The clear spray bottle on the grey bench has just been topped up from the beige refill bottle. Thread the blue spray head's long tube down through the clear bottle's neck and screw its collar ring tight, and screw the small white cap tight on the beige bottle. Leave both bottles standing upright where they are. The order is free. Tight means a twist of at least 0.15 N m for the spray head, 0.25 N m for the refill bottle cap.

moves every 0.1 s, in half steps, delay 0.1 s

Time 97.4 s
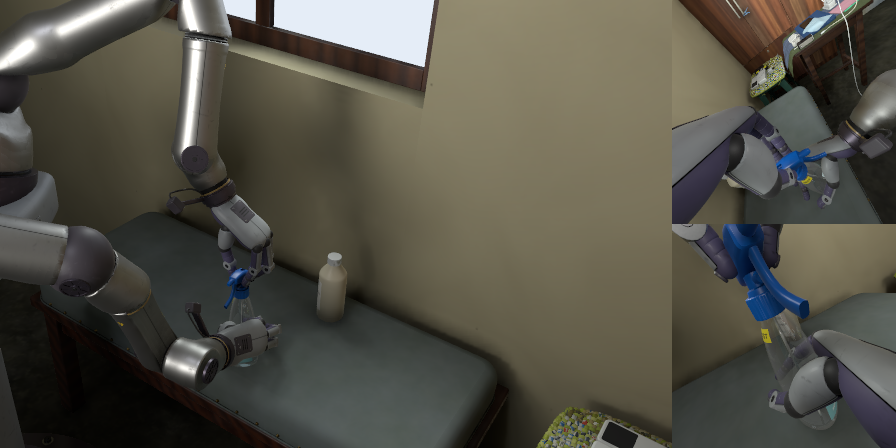C533 R467736516473555579595500533039t522538636i524571639m505616638r482616634 L470695509493600505407492536014t516465636i524436638m506434638r488442634

hold
hold
L497508500501504502500
L498508501501512502500
L498508501498516501500
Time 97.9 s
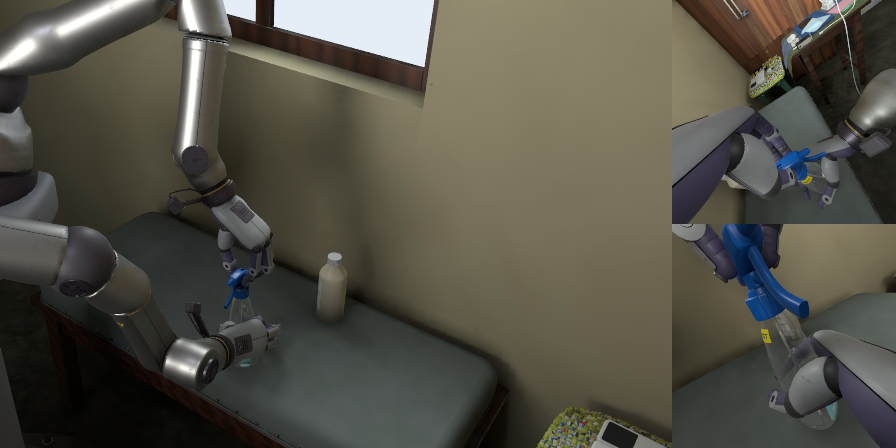C533 R467736516472555579594500533039t522538636i524571639m506616638r482616634 L470695509493600506408492538014t516465636i524436638m505434638r488442634

L497508502498516501500
L496508501500516500500
L497508500500518500500
L497508500500518503500
L498508501500516503500
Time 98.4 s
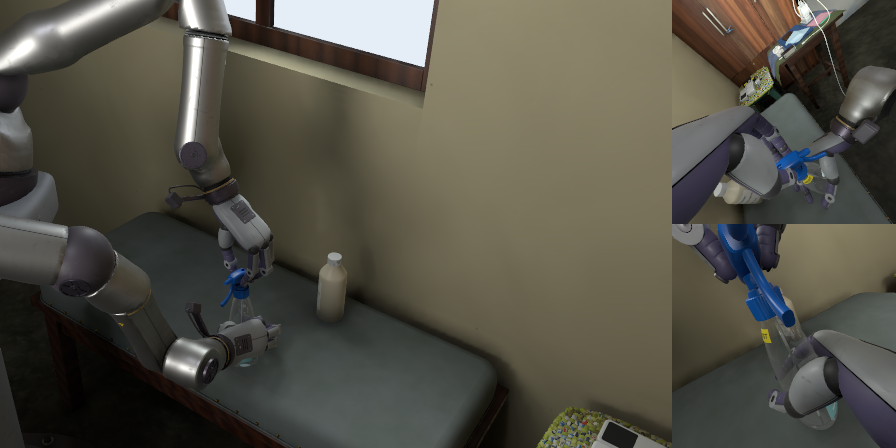C533 R467736516472555579594500533039t522538636i524571639m506616638r482616634 L470695509495600507415492552014t516465636i524436638m505434638r488442634

L498508501500516500500
L496508501500518500500
L496508501500514500500
hold
hold
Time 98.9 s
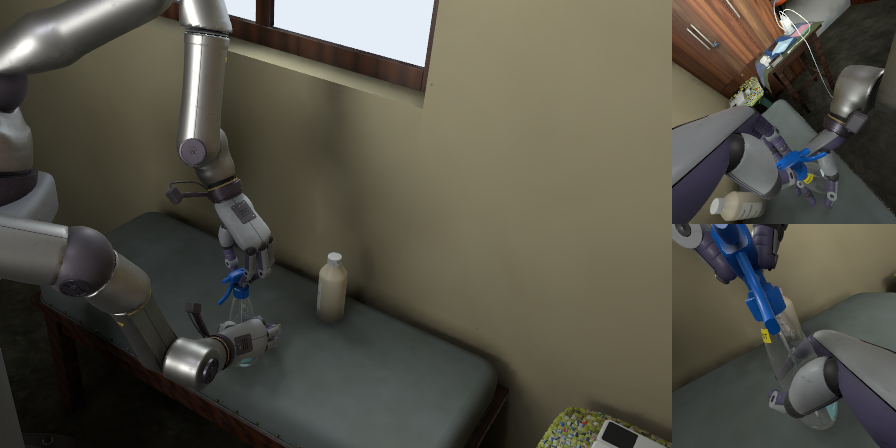C533 R467736516472555579594500533039t522538636i524571639m506616638r482616634 L470695509496600508422492562014t516465636i524436638m505434638r488442634

L498506501t504471489i498521491m500510495
L498504501t501490498i499507498m500504499
L500502500t500501500i500499500m500499500r500499500
Lt500501500i500499500r500498500
L500500500t500501500i500498500m500498500r500497500
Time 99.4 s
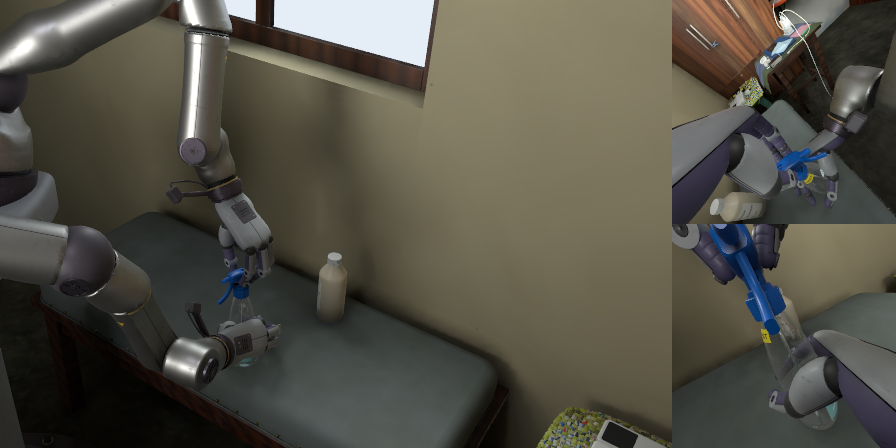C533 R467736517472555579594500533039t522538636i524571639m506616638r482616634 L470695509496600508422492563016t516467637i524435639m505434638r488442634

L500496500t500501500i500498500m500497500r500497500
L500486500t500504500i501493500m500494500r499493500
L500474500t500509499i501489499m500489500r499486500
L500468500t500513500i501485499m500486500r498481500
L502470499499498498500t500515500i502484500m500484500r498479500
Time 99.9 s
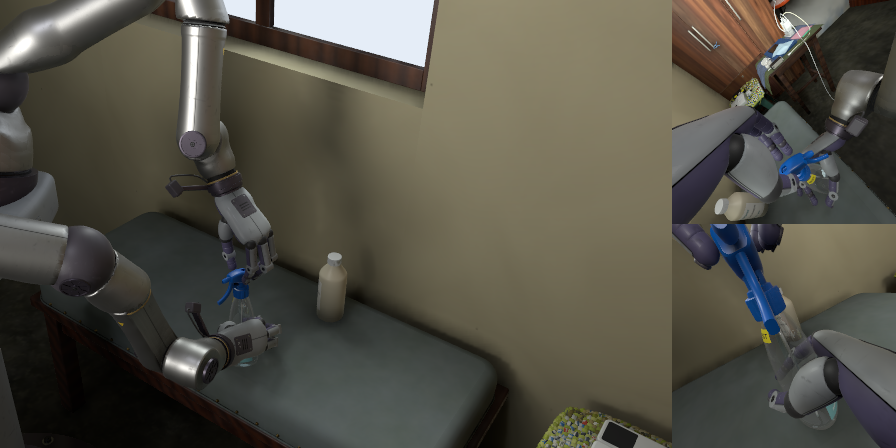C533 R467736516472555579594500533039t522538636i524571639m505616638r482616634 L470691509496600508422492563033t516474637i525425638m506424638r486429634

L513480493498484497500i501488500r499485500
L521494488498466497500r499491500
L529500479496448495500t501502500
L536500474494436495500
L536506474494438495500
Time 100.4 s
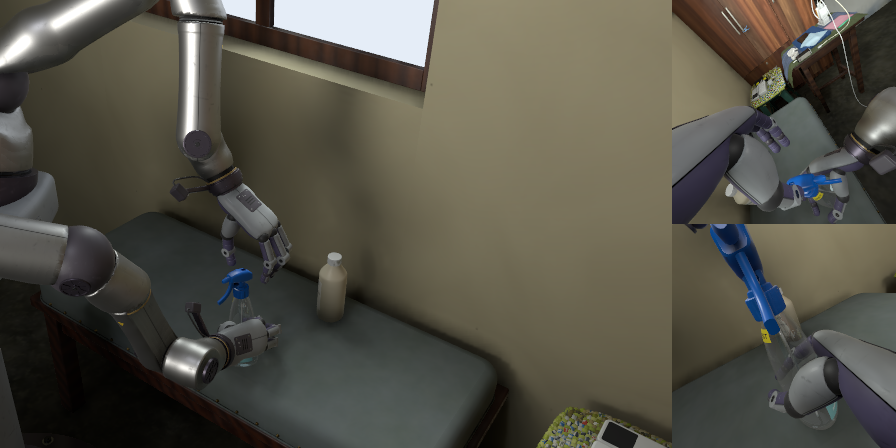C533 R467736516472555579594500533039t522538636i524571639m505616638r482616634 L474688506497600504409496542060t516486637i526411638m506410638r485411634

L529516479496450495500
L513530488499472496500
L496536495
L482526503
L473510507500500500500
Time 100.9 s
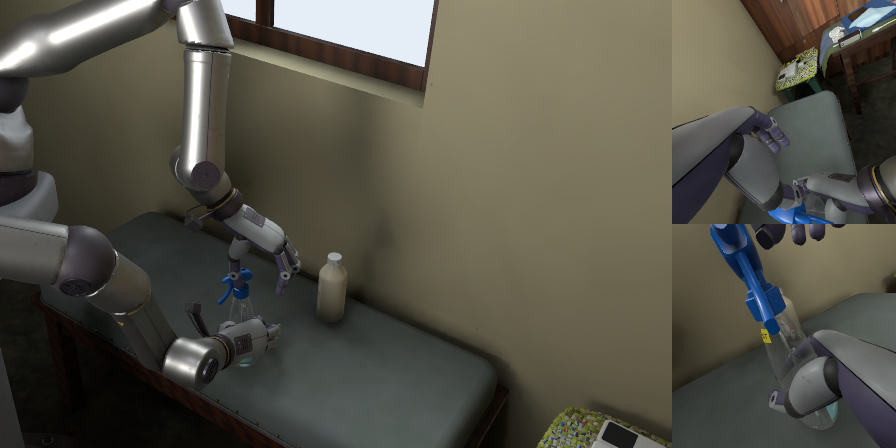C533 R467736516473555579594500533039t522538636i524571639m505616638r482616634 L479694502500600500400500507060t517487637i526410638m505410638r485410634

L471502514
L474500519t499501500
L479502525
L484502529t499502500
L493500532
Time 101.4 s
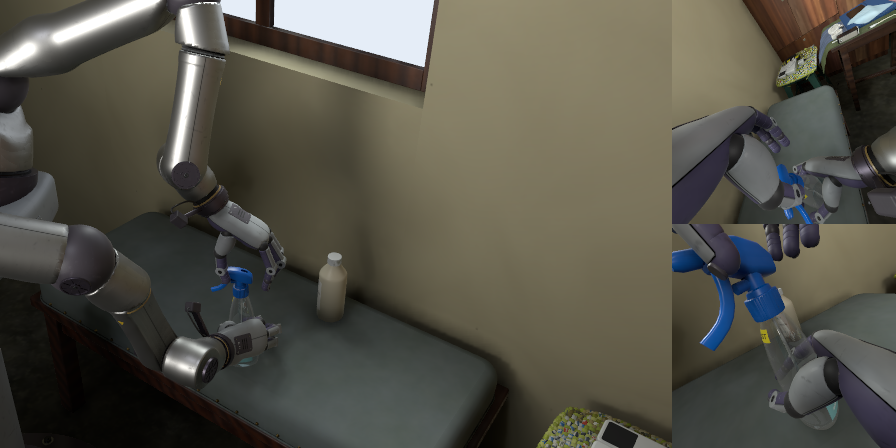C533 R467736517473555579595500533039t522538636i524571639m506616638r482616634 L473695506500600500400500507059t517486637i526410638m506410638r485410634

L503500532t498502500
L511500532
L515500528
L522500524
L528500519
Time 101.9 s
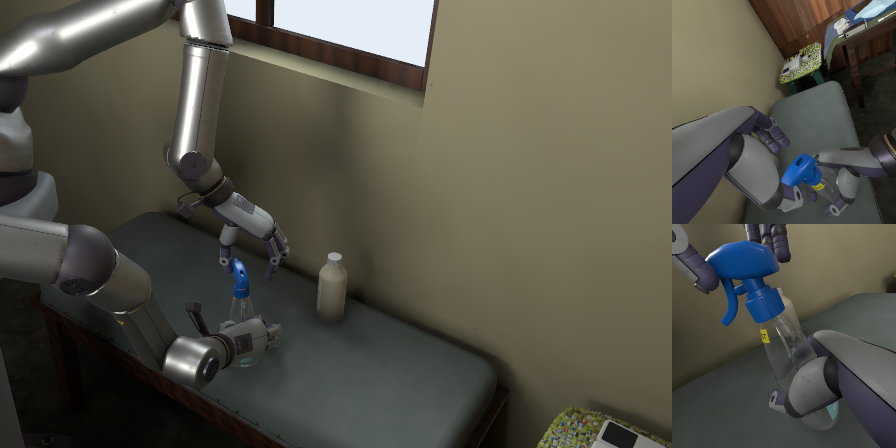C533 R467736516472555579595500533039t522538636i524571639m505616638r482616634 L474695515500600500400500507062t517489637i526410638m505410638r485410634

L531500509
L532500504t498498500
L532500497t499497500
L531500488
L526500479t500496499
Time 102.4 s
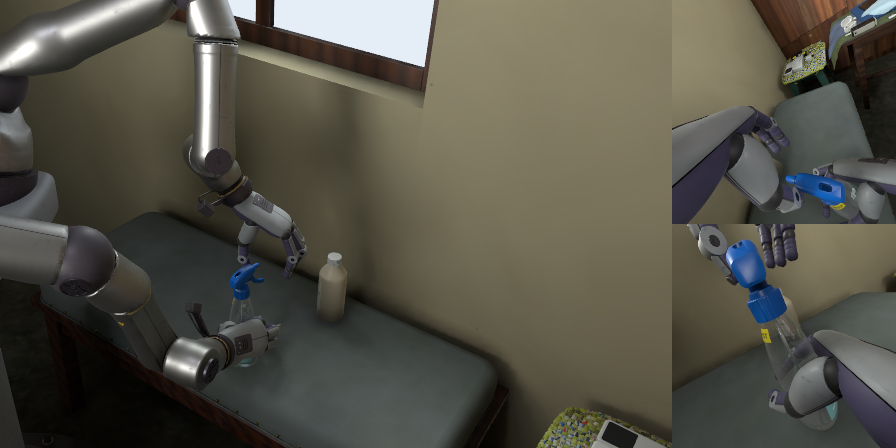C533 R467736516472555579594501533039t522538636i524571639m506616638r482616634 L483695516500600500400500507062t515489637i526410638m505410638r485410634

L521500475t501496499
L515500472
L508502470t502498500
L502502472
L497500475t503499501
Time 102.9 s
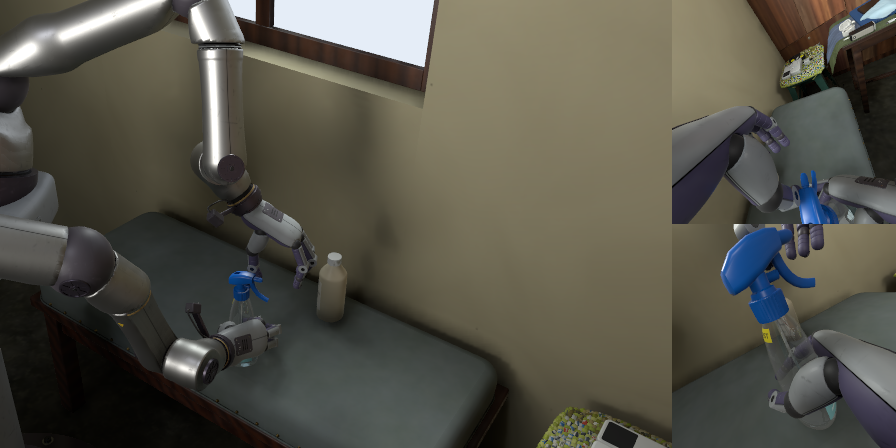C533 R467736516472554579595500533039t522538636i524571639m505616638r482616634 L487695509500600500400500507059t515486636i526410638m506410638r485410634

L493500480
L489502481t503501501
L489502485
L493500490t502502500
L496500495t501502500
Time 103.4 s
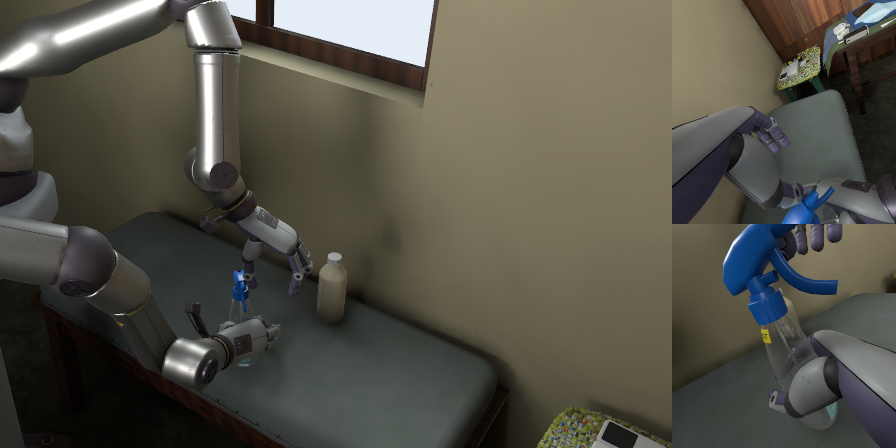C533 R467736516473555579595500533039t522538636i524571639m506616638r482616634 L485695504500600500400500507058t517485637i526410638m505410638r485410634

Lt501503500
hold
Lt501503500
L500498500t500498500i500503500m500503500r500503500
L502486503t499496500i500505500m500505500r500504500
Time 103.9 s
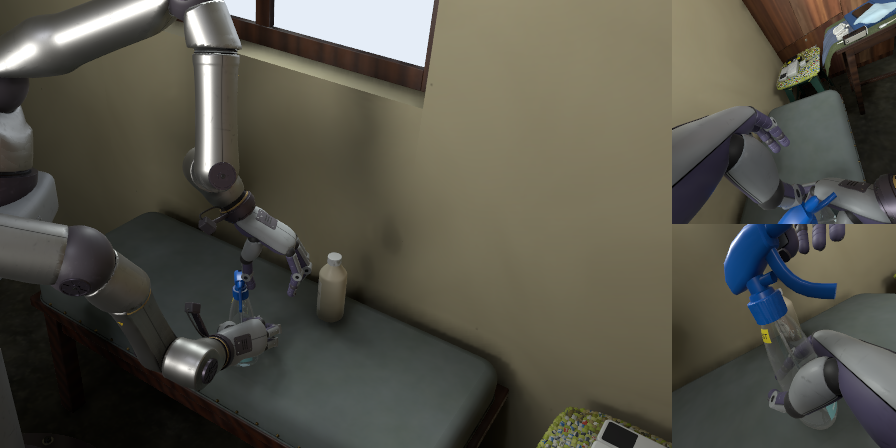C533 R467736516473555579595500533039t522538636i524571639m506616638r482616634 L485695504500600500400500507059t518486637i526410638m506410638r485410634

L504474505500498500500t499499500i500501500m500501500
L493468507500484500500t500489498i500505499m500503499
L480470510500470500500t501478496i499512498m500506498
L468484513500454500500t500497500i500503500m500502500
L459496515500442500500t499508502i500497501
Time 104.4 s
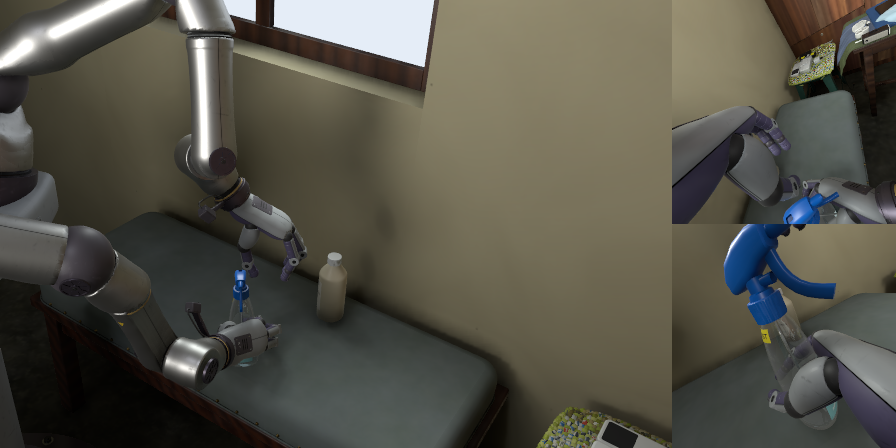C533 R467736516473555579594500533039t522538636i524571639m506616638r482616634 L482689506500600500400500490034t517470635i525421637m505417637r485414634

L454502515500440500500t499513502
L457502516501442502500
L467502512501452502500
L477502506501466502500
L488502504501482502500
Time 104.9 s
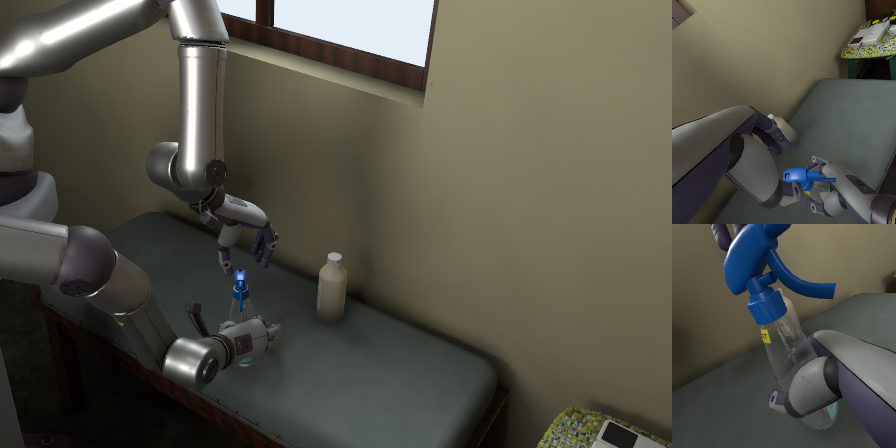C533 R467736516472555579594500533039t522538636i524571639m506616638r482616634 L472688509500600500416500446050t516482637i525415638m506416638r485414634

hold
hold
L500500500
L500500500500502500500t500496500i500504500m500503500r500504499
L500502500500512500500t500494500i500503500m500501500
L500504500500524500500t501483497i499509498m500504499r500504500
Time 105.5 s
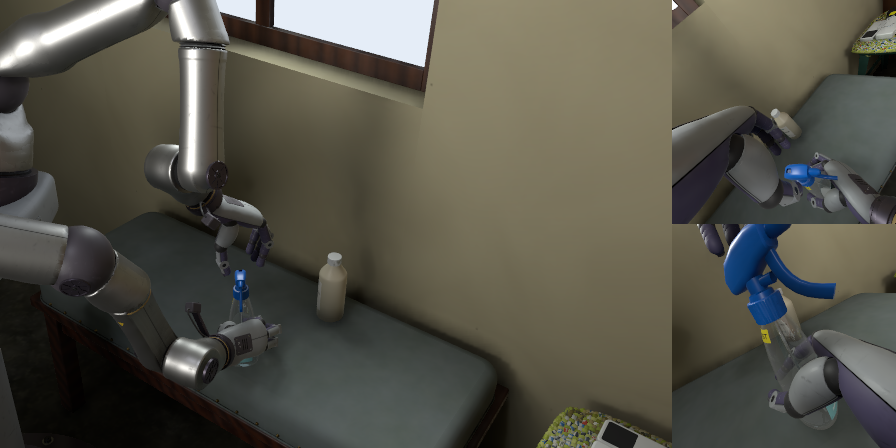C533 R467736516473555579594500533039t522538636i524571639m505616638r482616634 L470689510500600500420500440049t516481637i525416638m506416638r485415634

L497506500500536500500t500497500i500503500m500501500
L497510500500542500500t500503500i500499500m500502500
L497520500499530498500
L499528498499514498500i500498500
L500526500
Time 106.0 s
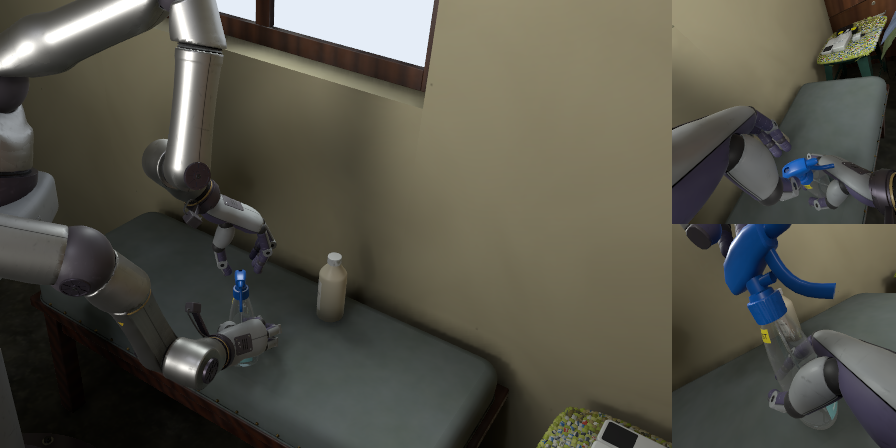C533 R467736516473555579594500533039t522538636i524571639m506616638r482616634 L470691510500600500407500464039t517475636i525420638m505419638r486419634

L501518502
L500510500
hold
hold
hold
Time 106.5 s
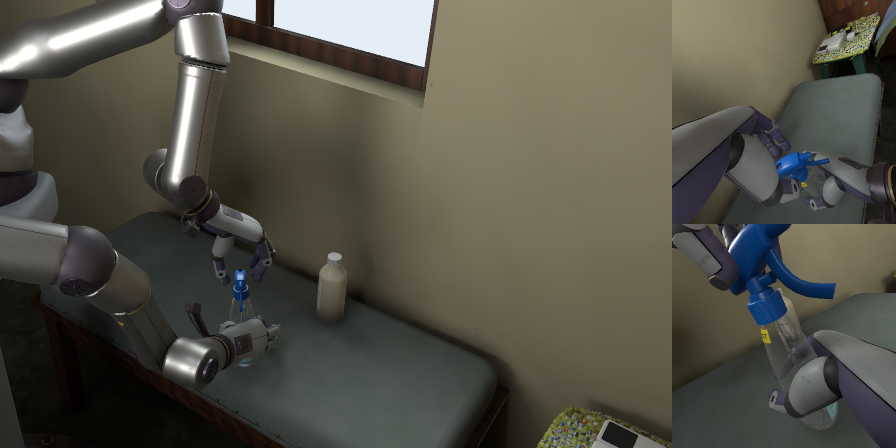C533 R467736516473555579594500533039t522538636i524571639m505616638r482616634 L470696509500600500406500467042t516478636i525419638m505420638r486419634

Lt500496500i500505500m500504500r500506500
hold
Lt500496500i500505500m500505500r501506500
Lt500497500i500505500m500504500r501506500
Lt500497500i500505500m500504500r501506500
Lt500497500i500505500m500504500r501506500
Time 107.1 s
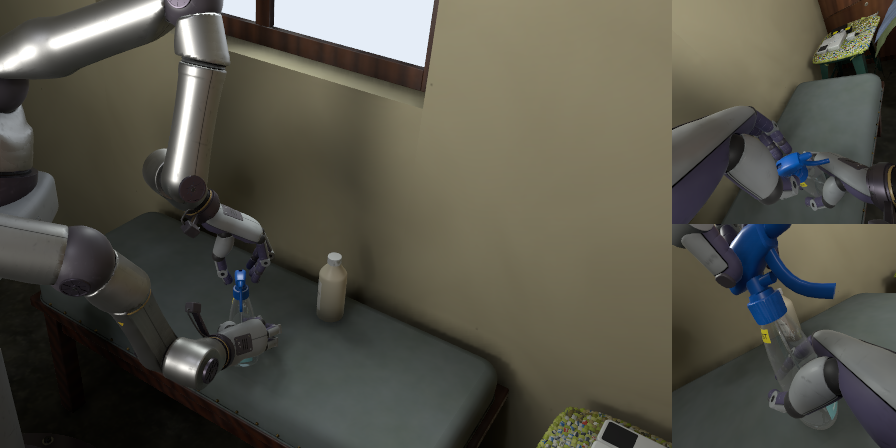C533 R467736516473555579594500533039t522538636i524571639m505616638r482616634 L470696509500600500406500467032t517473636i525425638m505425638r486426634

Lt500497500i500505500m500504500r501506500
Lt500496500i500505500m500504500r501506500
Lt500496500i500505500m500504500r501506500
Lt500496500i500505500m500504500r501506500
Lt500499500i500505500m500499500r501506500
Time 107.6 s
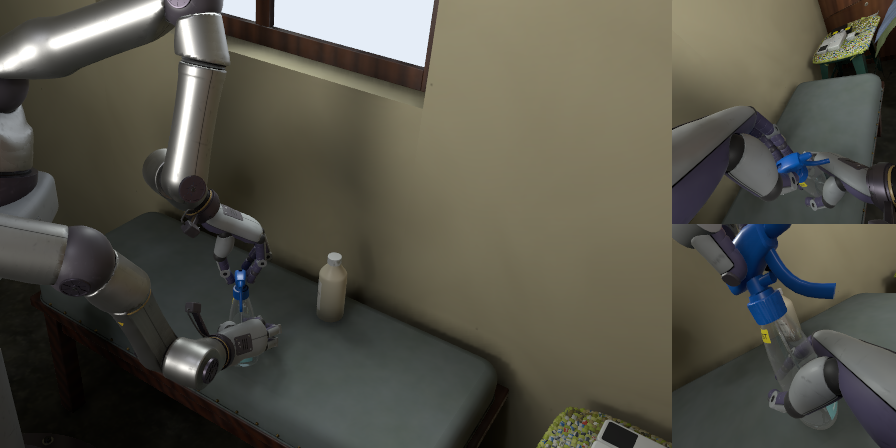C533 R467736516473555579594500533039t522538636i524571639m506616638r482616634 L470696509500600500406500467021t517469637i524433638m506430638r487435634

Li500501500m500501500r500503500
Lt501485496i499507497m500505498r500499500
Lt503470489i499516493m500510496
Lt505460482i498522490m500513495
Li498522490
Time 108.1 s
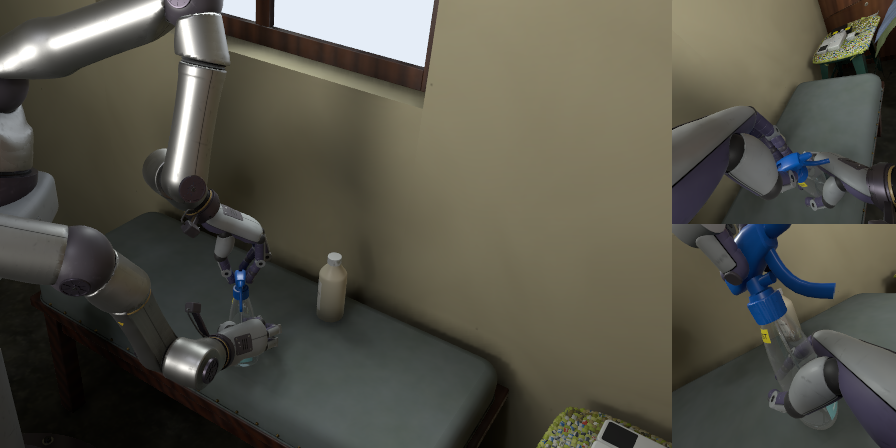C533 R467736516473555579594500533039t522538636i524571639m506616638r482616634 L470696509500600500406500467016t517467636i524436638m506432638r487440634

Li498524489m500514494r500501500
hold
hold
L500500500500502500500
L500502500500520500500
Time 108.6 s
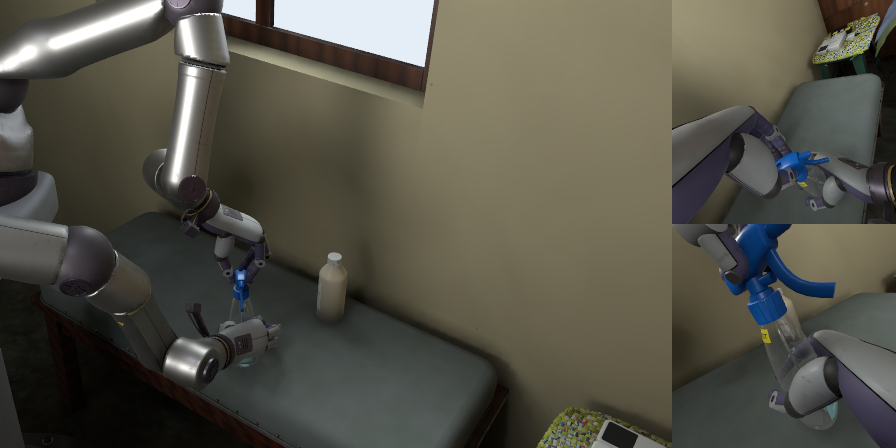C533 R467736516472555579594500533039t522538636i524571639m506616638r482616634 L470696509500600500406500467014t517465636i524436638m505432638r487440634

L500504500500538500500
L500508500500546500500
L499508498498548501500
L497506500500548503500
L497506500501548502500
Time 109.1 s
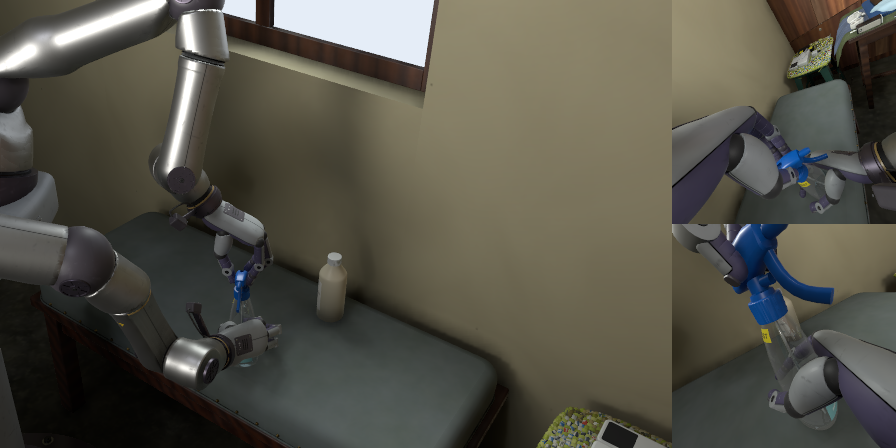C533 R467736516472555579595501533039t522538636i524571639m506616638r482616634 L470696509501600500400501495014t519464636i524436638m506434638r487440634

L497506500500550500500t500463483m500511495
L497506500498550501500
L496506501498548501500
L494506499498546501500
L494506499498530501500t496463483i498526488m500508496
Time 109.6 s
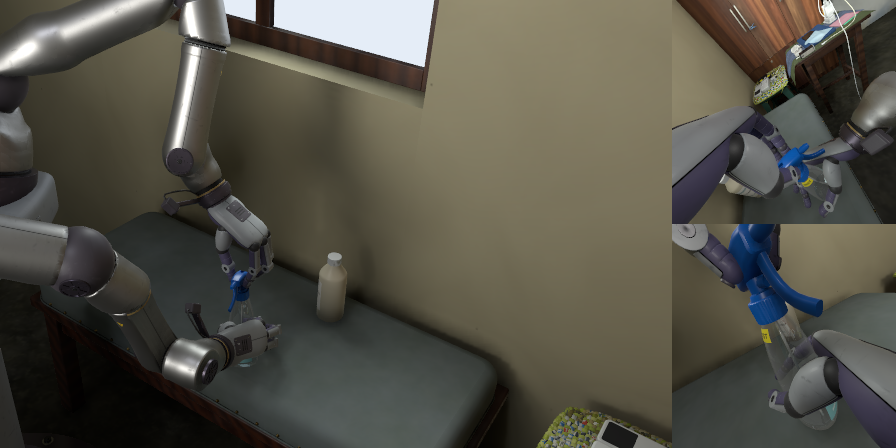C533 R467736516473554579595500532039t522538636i524571639m505616638r482616634 L470696509500600500409500542013t522464636i524435638m506436637r487440634

R500500500500500500500 L500500500500490500500
hold
hold
Lt495464483
hold
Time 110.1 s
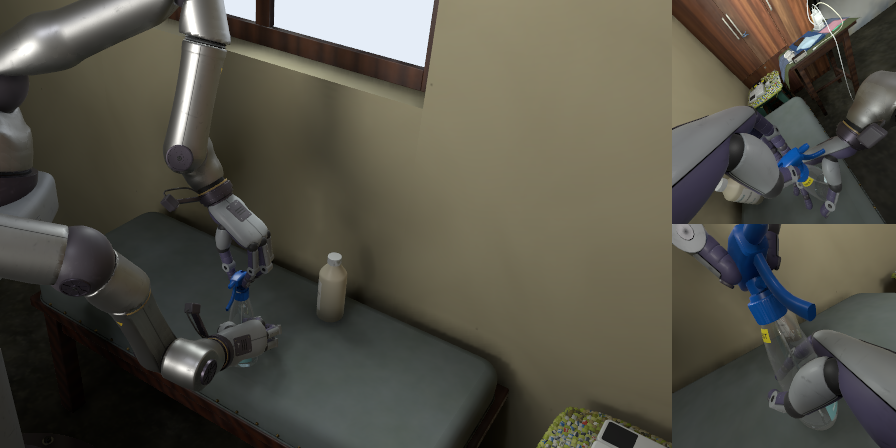C533 R467736516473554580595500532039t522538636i524571639m505616638r482616634 L470696509501600500411500545013t522464636i524434638m506435637r487440634

L500502500500504500500
L500504500500510500500
L500506500500516500500
L500506500501520502500t494464483
L497506500501520502500
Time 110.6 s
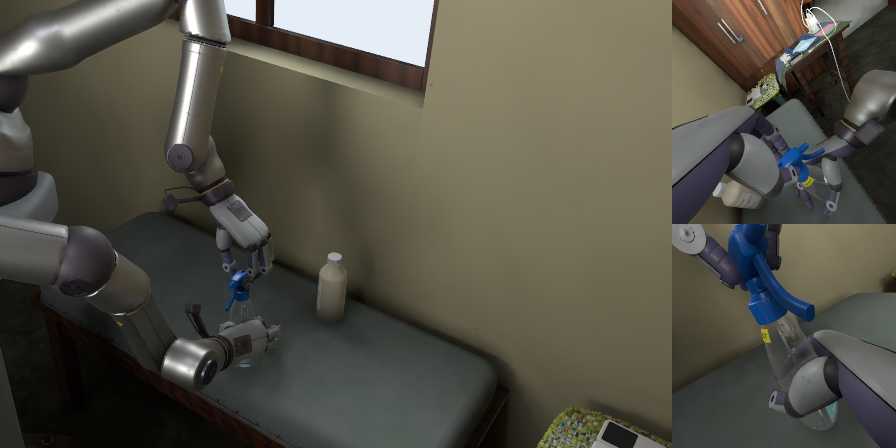C533 R467736516473554580595500531039t523538636i524571639m506616638r482616634 L470696509501600500414501551013t522464636i524434638m506435637r487440634

L497506500500516500500
L498506501500510500500t493464483
L498506501498508501500
R500500500500500500500 L500500500500500500500
Lt491464483i498527487
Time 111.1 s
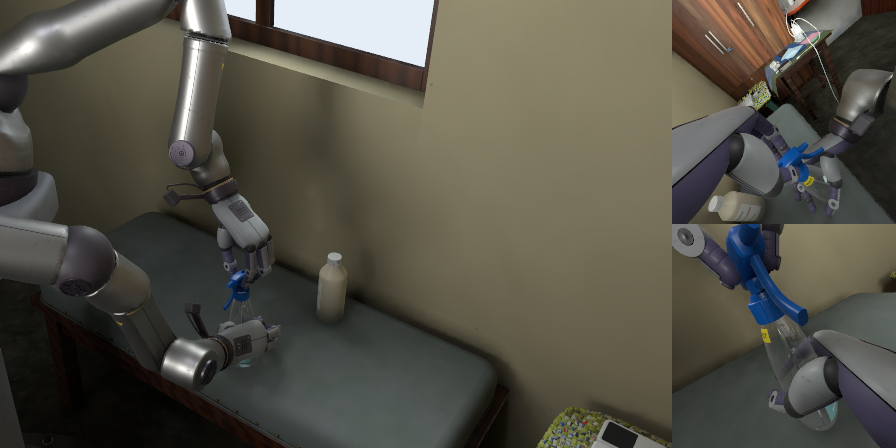C533 R467736516474554580595500531039t523538636i524571639m506616638r482616634 L470696509501600500420501560013t522464636i524434638m505436637r487440634

hold
hold
hold
Rt498499501i500500499
Rt495489504i501512501 Lt490464483
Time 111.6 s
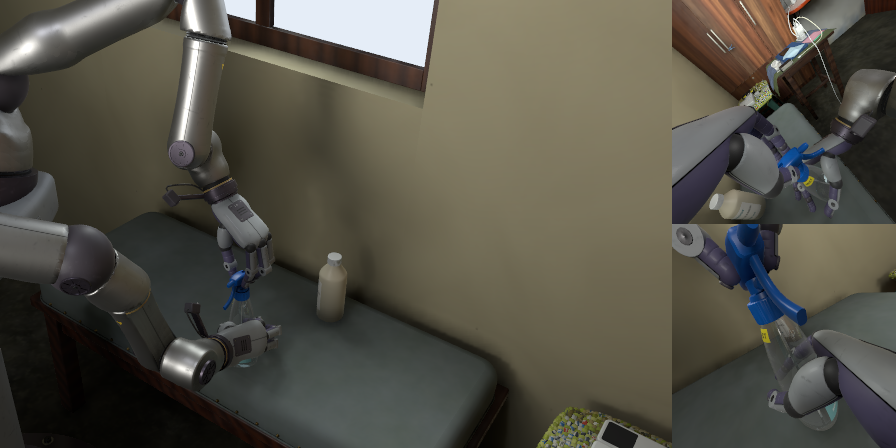C533 R467736516474554580595501530039t523538636i524571639m505616638r482616634 L470696509501600500418501558013t521464636i524434638m506435637r487440634

Rt495491504i502517502
Rt495495503i502517502
Rt496496501i502518500 Lt498465484i498524489m500515494r500503498
Rt496490499i502518498 Lt500466484r500506497
Rt495482497i502517498
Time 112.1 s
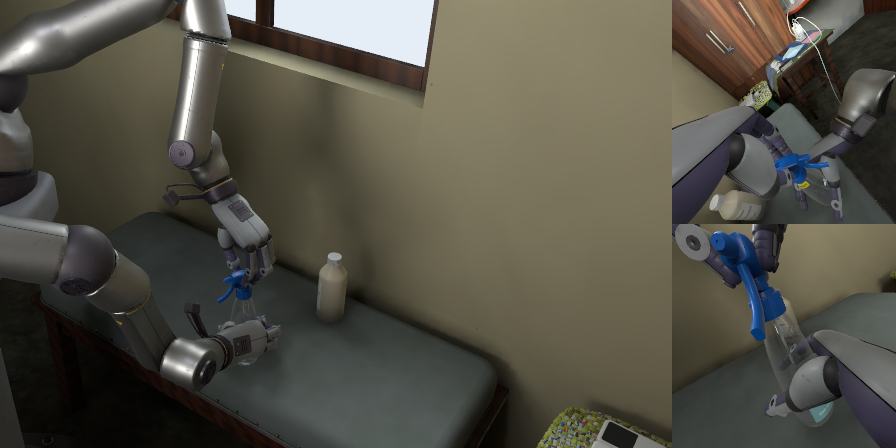C533 R467736516474554580595500531063t518523641i526590641m505616638r482616634 L470696509501600501419501558014t512464636i524436638m506431638r487438635

Rt496478496i501509499 Lt502465484r501508496
Rt498482497i500502500
Rt500488499i500503500 Lt505463484i498521491
Rt500491499 Lt504469488i499517493m500513495r500506497
Rt500493499i500505499 Lt503474491i499514494m500511495r500505498
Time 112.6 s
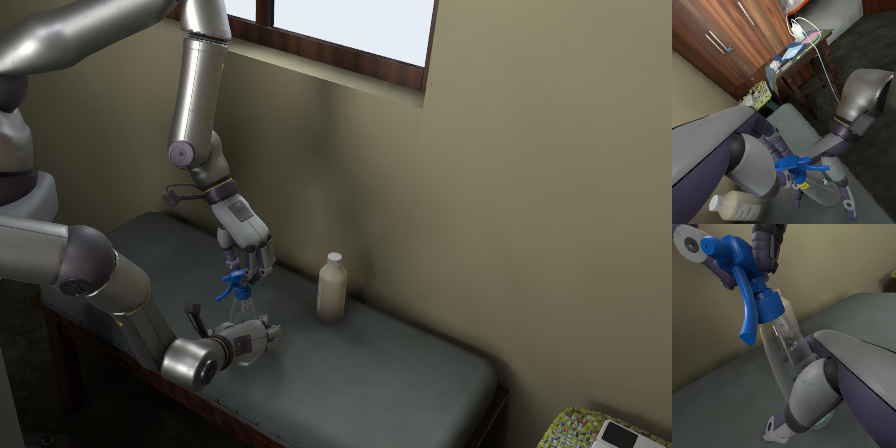C533 R467736516474554580595500531098t513498638i528608639m505616638r482616634 L470696509501600501419501559014t511465636i523438637m506432638r487438634

Rt500494499i500504499 Lt503474491
R500500497t504494499
R505494486
R510488473 Lt504473490
R515482459
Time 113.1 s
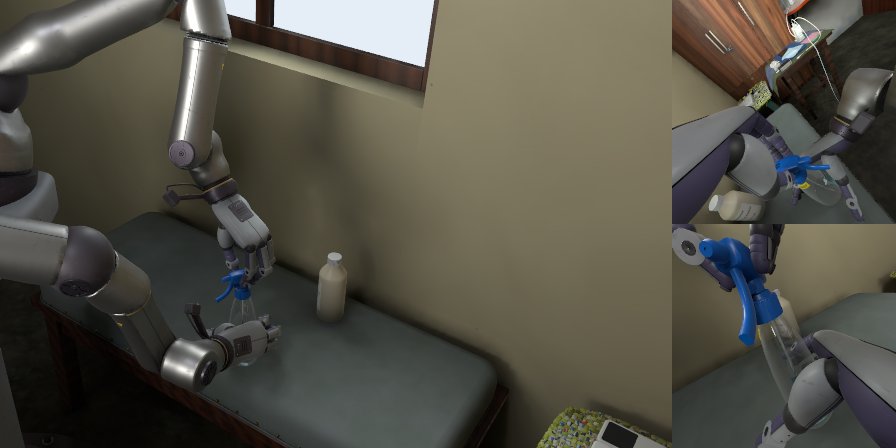C533 R468735515474554580595500531106t516488636i528614637m505616638r482616634 L470696509501600501419500559015t511466636i523438637m505432638r487439633

R518480450
R519478444 Lt505473490i499515494r500503499
R518476443
R519476444
R520474446
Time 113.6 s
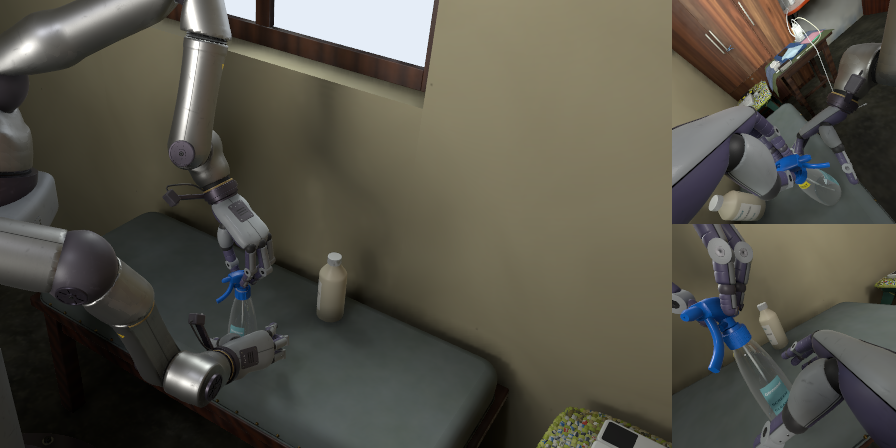C533 R472729501474554580595500531106t517487636i528614637m505616638r482616634 L470696509501600500419501559015t513466636i523437638m505432638r487440633

R519468447 Lt505472490i499517493
R515464452
R512468465 Lt505471489i499518492m500511495
R508478477 Lt505470488
R505490489 Lt505469488i499519492
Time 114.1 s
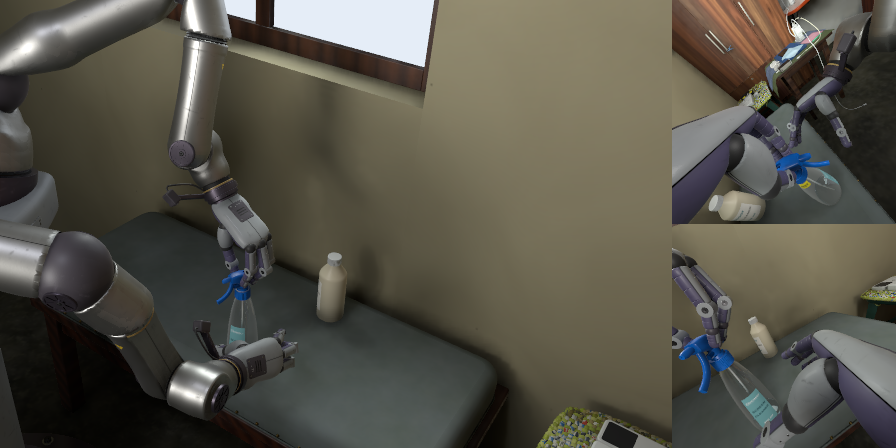C533 R476721488474554580595500531106t517487636i528614637m505616638r482616634 L470696509501600500419501559015t514466636i523437638m506432638r488441633

Lt506468487i498519491m500512495
Li498520491
R500500500 Lt506467487
Lt506466486i498521490m500512495
L501498502t506465485i498522490
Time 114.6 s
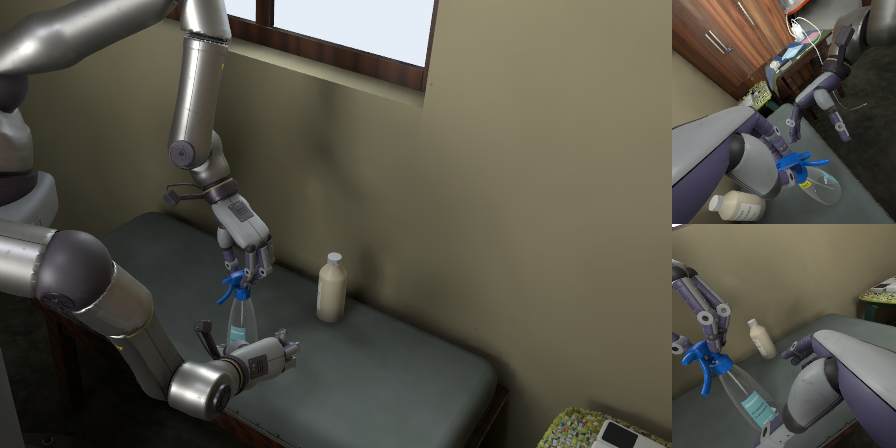C533 R477720487474554580595500531106t517487636i528614637m505616638r482616634 L470696509501600500419500559014t515465636i523437638m506433638r488442633

L502490503m500513494
L508482514500498500500t506464484i498523489r500503499
L519480540500494500500
L531486564500490500500t506463483i498524488r500502499
L536492575500486500500m500513494r500499500
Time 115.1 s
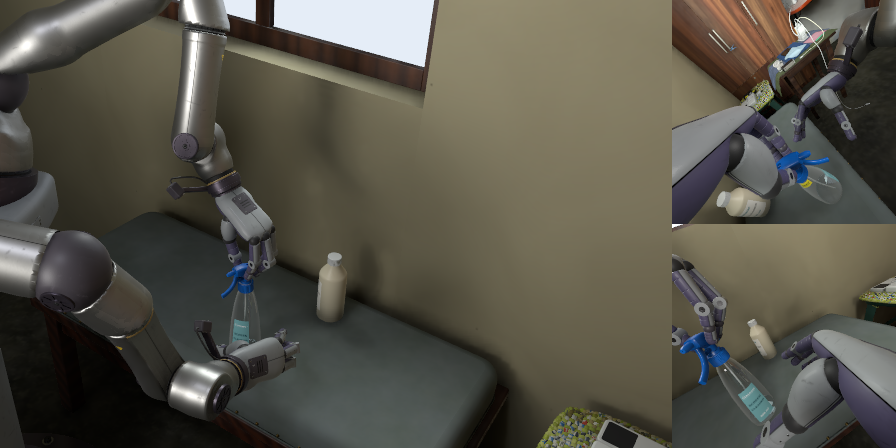C533 R477720487474554580595500531106t517487636i528614637m506616638r482616634 L472693513501600501418500557014t516465636i524436638m505433638r488444632

L538496581500486500500
L540498582500486500500
L540500582500486500500r500502499
L541500581500486500500
L541500581502486499500
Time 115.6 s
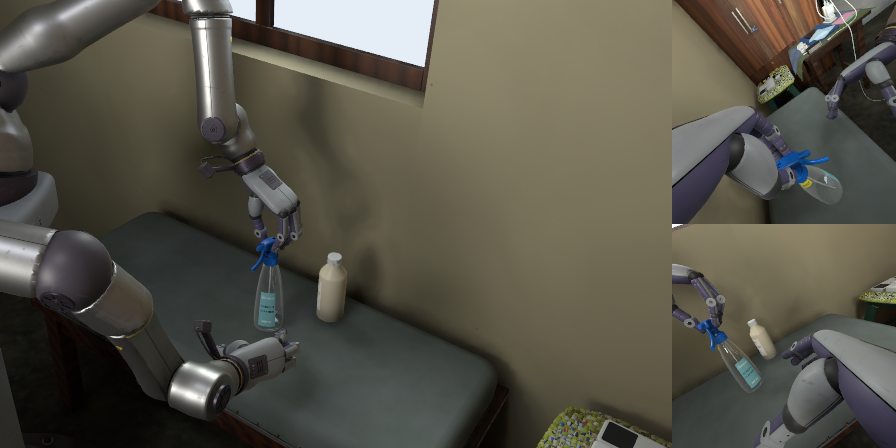C533 R477720487474554580595500531106t517487636i528614637m505616638r482616634 L482692533500600500412500547014t516465636i524436638m505433638r488443632

L540498582502486499500
L538498581500486500500
L538500581500486500500
L538502576502488499500
L533508567500488497500
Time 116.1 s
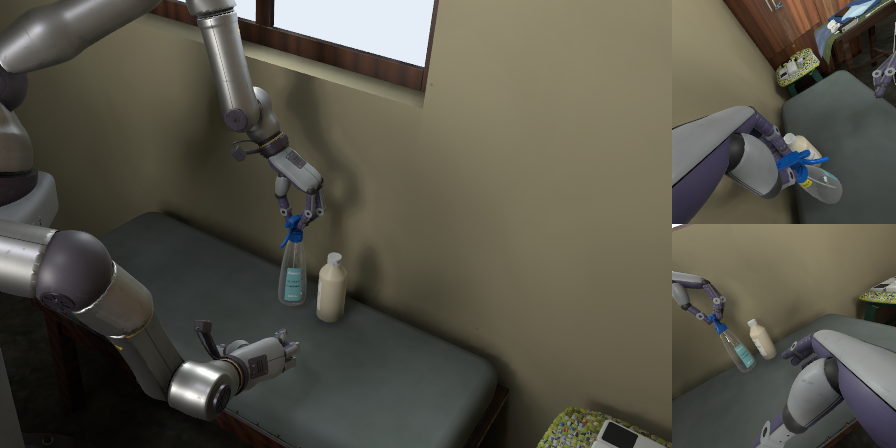C533 R477720487474554580595500531106t517487636i528614637m505616638r482616634 L494692558500600500406500534014t516465636i524436638m506433638r488445631

L526514553500490497500
L515516531
L505516511
hold
L500502500
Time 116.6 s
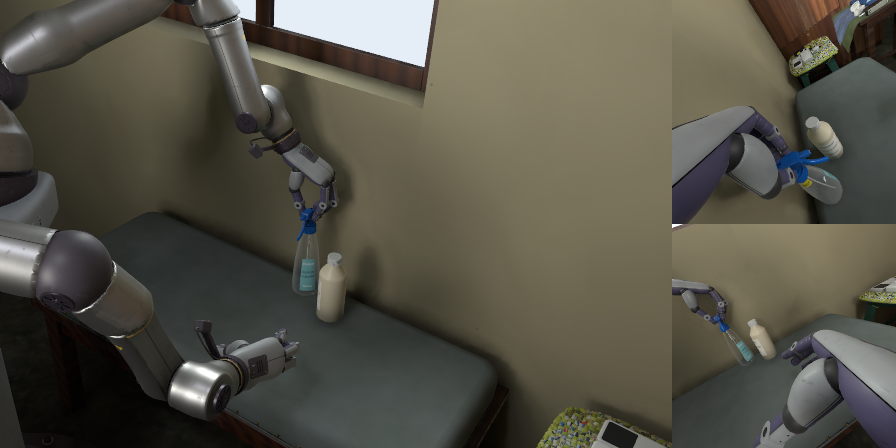C533 R477720487474554580595500531106t517487636i528614637m505616638r482616634 L500696569501600501404501528014t516465636i524436638m505433638r488445631

Li498525488r500500501
hold
Lt504475491i499517493m500509496
Lt501494498i500504498m500502499r500500499
Lt500501500i500499500m500499500r500499499
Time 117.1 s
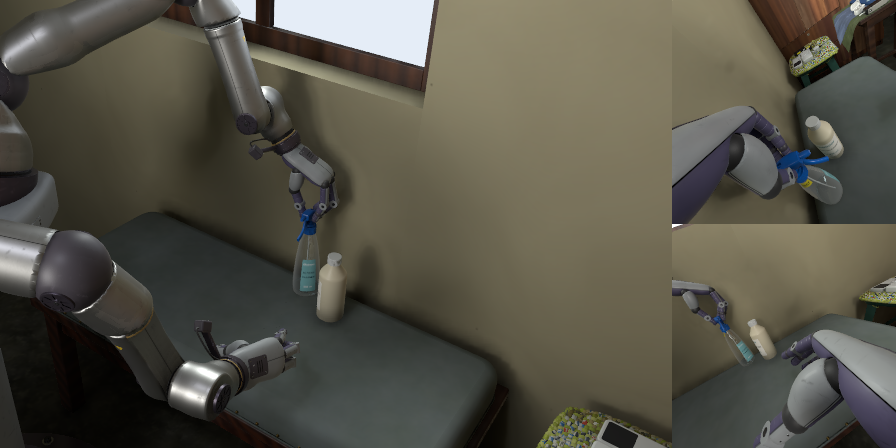C533 R477720487474554580595500531106t517487636i528614637m505616638r482616634 L500696569501600501404501528014t517465636i524436638m506433638r488445632

Lt499501500i500499500m500498500r500498500
Lt500501500i500499500m500498500r500497500
Lt500502500i500498500m500498500r500497500
L500498500t500506500i501492500m500494500r499490501
Lt500511500i501486500m500489500r498481502
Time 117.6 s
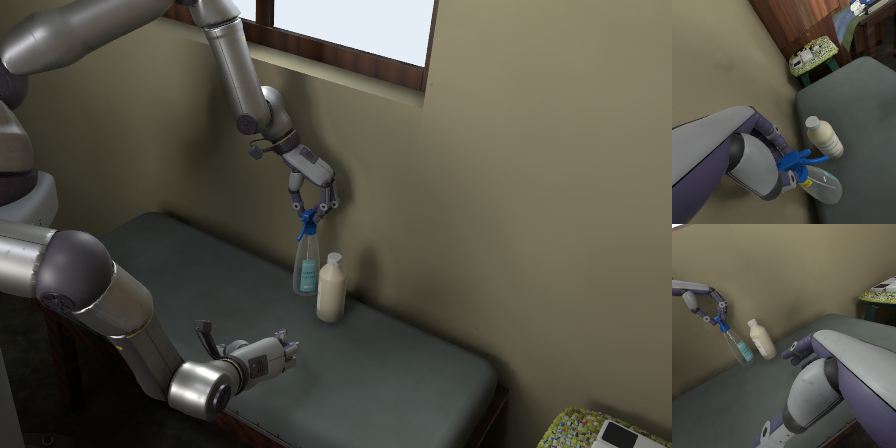C533 R477720487474554580595500531106t517487636i528614637m506616638r482616634 L500696569501600501404501528020t517468636i524433638m506430638r488442631

L500496500t500513500i501484500m500485500r498477502
L500484500i501490500m500491500
L500470500r499490500
L500456500
L500448500r500498500
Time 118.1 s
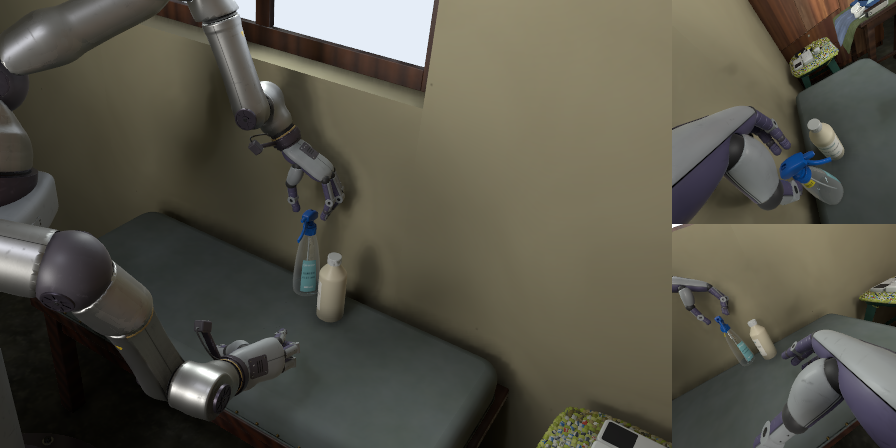C533 R477720487474554580595500531106t517487636i528614637m505616638r482616634 L500692569501600501404501528049t516481636i525416638m506415638r485417634

L501442502
L501442502
L500444500
L499448498
L500460500
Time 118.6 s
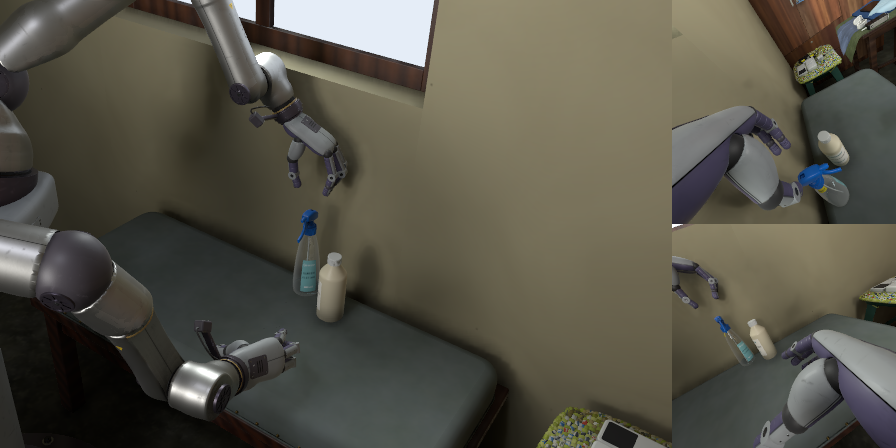C533 R477720487474554580595500531106t517487636i528614637m506616638r482616634 L500677570501600501404501528050t516482636i525416638m506415638r485415634

L500474500
hold
hold
hold
L500500500
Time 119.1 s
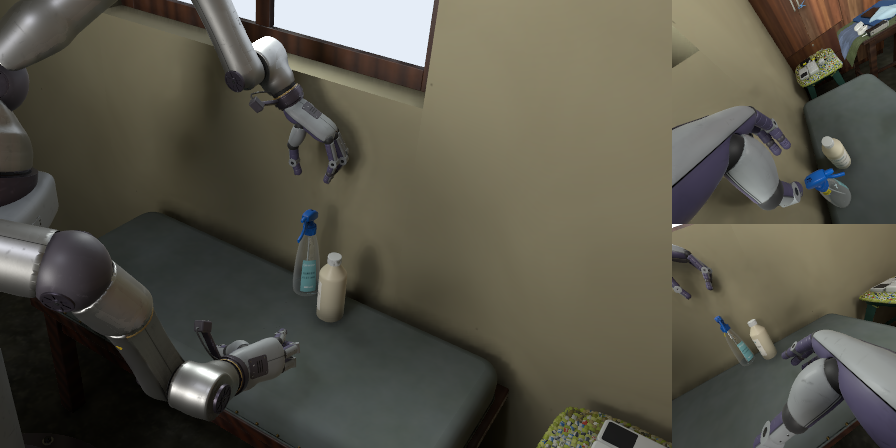C533 R477720487474554580595500531106t517487636i528614637m506616638r482616634 L500671569501600501404501528050t516482636i525416638m505415638r485415634

hold
hold
hold
hold
hold
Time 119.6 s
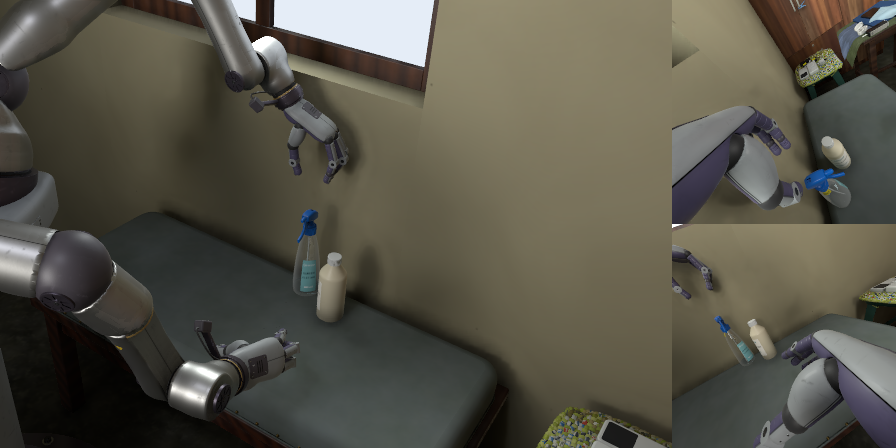C533 R477720487474554580595500531106t517487636i528614637m505616638r482616634 L500671569501600501404501528050t516482636i525416638m506415638r485415634

hold
hold
hold
hold
hold
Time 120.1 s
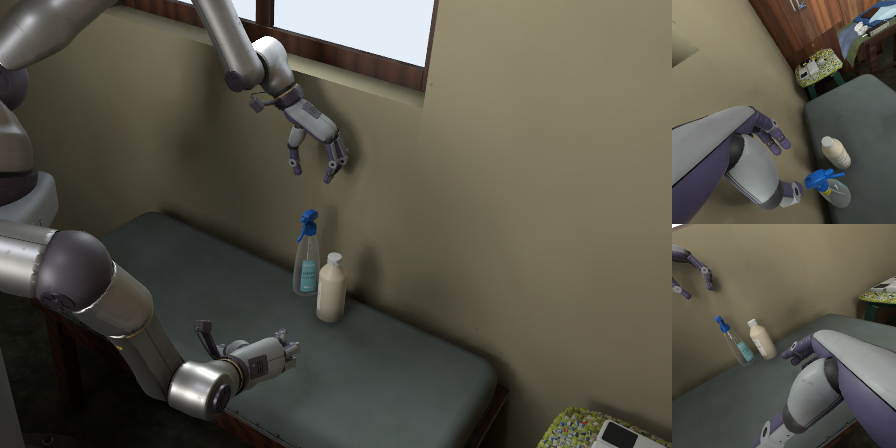C533 R477720487474554580595500531106t517487636i528614637m505616638r482616634 L500671569501600501404501528050t516482636i525416638m506415638r485415634

done
